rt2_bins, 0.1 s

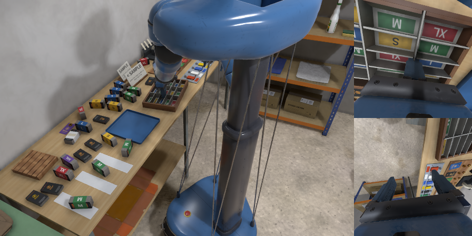R 395 -331 217, 30 -11 -95, 78 60 18, 94. L 558 -65 35, -6 -5 -100, -58 81 0, 2. Base. Camera -653 747 1040, 62 -46 -63, -62 -78 -3

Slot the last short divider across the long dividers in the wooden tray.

0 128 128 128 128 128 128 0 128 128 130 128 128 128 205 128 128 128
